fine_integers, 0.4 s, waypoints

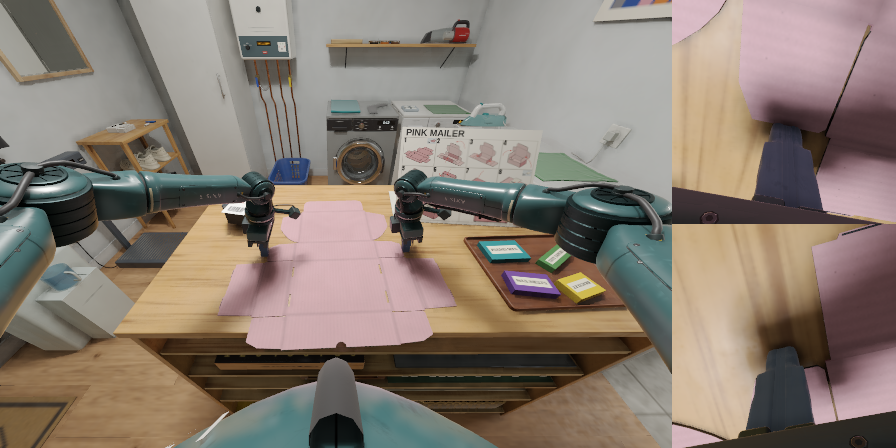R 569 -202 13, 3 -14 -99, -100 -2 -2, 0. L 551 204 13, -1 12 -99, -100 -5 0, 0. Base. Head 0 40. Camera 111 0 483, 77 0 -64, 0 -100 0
56874,-20208,1337,21739,-21449,1819,0,55142,20375,1314,-22088,21095,1355,0,0,0,0,8,6977

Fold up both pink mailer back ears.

56117,-19859,739,21561,-21516,1494,0,55675,19973,614,-21844,21421,1234,0,-19,11,0,13,6978
